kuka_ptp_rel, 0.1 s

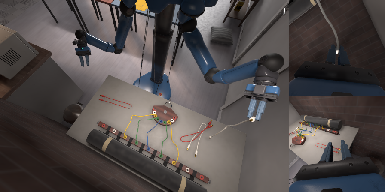R joints 45 17 122 66 -102 138, 514 -368 304, 74 52 -42, 57 -82 0, 27. L joints 54 61 98 46 -97 -58, 570 626 580, 93 8 -36, 18 76 62, 14. Torso joints 676. Base. Camera 887 313 1080, -38 -20 -90, -44 90 -1

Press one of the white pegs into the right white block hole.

L: PTP_REL {A1 -0.23, A2 0.46, A3 1.22, A4 -0.54, A5 0.29, A6 1.86}
L: GRIP(0.5)
